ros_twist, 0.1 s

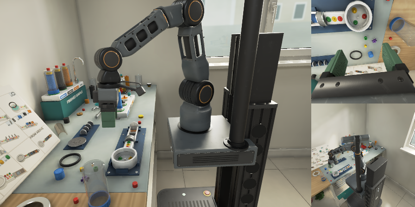R 388 222 177, 6 12 -99, -12 99 11, 79. Base. Camera 243 775 427, -1 -94 -35, -100 2 -4

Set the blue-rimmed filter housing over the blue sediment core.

twist: {linear: {x: -0.032, y: 0.184, z: -0.008}, angular: {x: -0.30, y: -0.03, z: 1.17}}
gripper: {position: 0.079}
cmd_vel: {linear: {x: 0.000, y: 0.000}, angular: {z: 0.00}}
